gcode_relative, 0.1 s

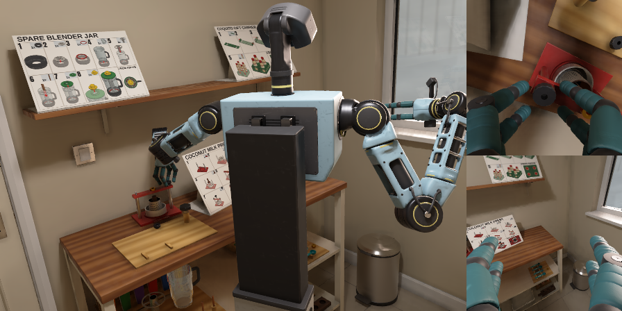R 341 -315 1341, 76 62 -20, 62 -78 -9, 112, tips 19 -66 131, 19 66 131, -19 66 131, -19 -66 131. L 336 675 1012, 0 1 -100, -99 10 0, 37, tips 19 27 131, 19 -27 131, -19 -26 131, -19 26 131. Base. Camera -948 -330 1588, 85 43 -29, 43 -90 -8

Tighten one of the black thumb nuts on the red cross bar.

G4 P0
